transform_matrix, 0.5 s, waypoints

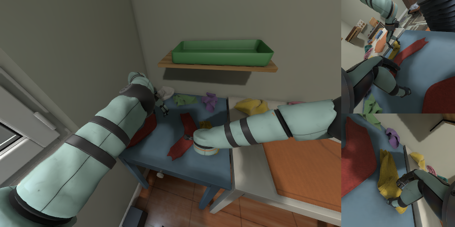R 547 -34 762, 6 -3 -100, 90 -44 6, 37, tips 13 14 105, 18 64 106, 4 64 105. L 623 245 842, 0 -1 -100, 13 99 -1, 53, tips 13 -7 105, 18 -72 105, 3 -72 105. Base. Head 17 29. Camera 218 28 1260, 68 26 -68, 29 -96 -8
right matrix: 0.440 0.896 0.056 0.547 0.898 -0.439 -0.031 -0.034 -0.003 0.064 -0.998 0.762; gripper: 0.037; thumb: 0.013 0.014 0.105; index: 0.018 0.064 0.106; middle: 0.004 0.064 0.105
left matrix: -0.992 0.125 -0.001 0.623 0.125 0.992 -0.007 0.245 0.000 -0.007 -1.000 0.842; gripper: 0.053; thumb: 0.013 -0.007 0.105; index: 0.018 -0.072 0.105; middle: 0.003 -0.072 0.105
base: 0.000 0.000 0.000
head: 0.300 0.500

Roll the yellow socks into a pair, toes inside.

right matrix: 0.440 0.897 -0.045 0.548 0.898 -0.439 0.024 -0.036 0.002 -0.051 -0.999 0.763; gripper: 0.017; thumb: 0.014 0.029 0.103; index: 0.018 0.050 0.104; middle: 0.004 0.056 0.104
left index: 0.018 -0.071 0.105
